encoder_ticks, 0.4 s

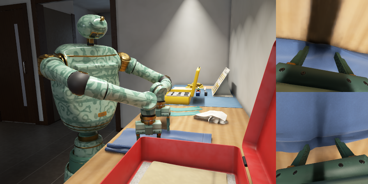R joints 90 12 -106 74 -118 84 -93, 526 -45 25, 0 0 -100, 73 69 0, 75. L joints 62 43 -74 114 95 -110 36, 428 179 31, 5 1 -100, 92 39 5, 75. Torso joints 292. Base. Camera 1090 -730 432, -66 73 -17, 75 67 -3
3070,2180,843,2890,703,2999,989,75,2754,2534,1208,3341,3125,794,2452,75,292,0,0,2048

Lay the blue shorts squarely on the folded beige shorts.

3059,2176,840,2881,700,2989,991,75,2737,2531,1208,3328,3100,811,2436,75,292,0,0,2048
